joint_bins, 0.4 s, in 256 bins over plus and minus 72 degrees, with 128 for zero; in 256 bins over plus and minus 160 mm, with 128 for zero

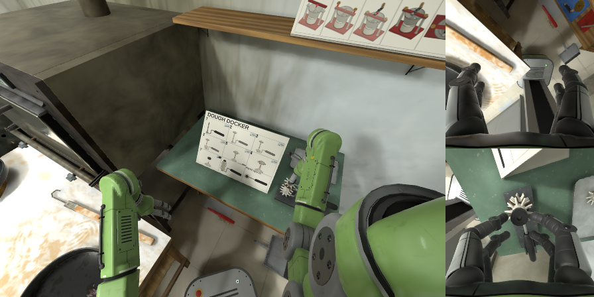R joints 36 -23 70 68 117 152 135, 386 -415 151, 1 0 -100, 58 -82 0, 37, tips 18 -26 147, 18 26 147, -18 26 147, -18 -26 146. L joints 1 -47 85 68 129 136 -142, 394 201 129, 0 0 -100, 0 -100 0, 126, tips 18 74 147, 18 -74 147, -18 -74 147, -18 74 147. Torso joints 825. Base. Camera 107 -19 808, 62 -15 -77, -24 -97 0

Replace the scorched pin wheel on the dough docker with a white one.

128 127 128 128 127 128 128 51 128 133 128 128 123 128 128 124 128 128 131 128 128 128 128 128 128 128 128 255 128 128 128 128 128 128 128 128 128 128 128 128 128 128 128 128
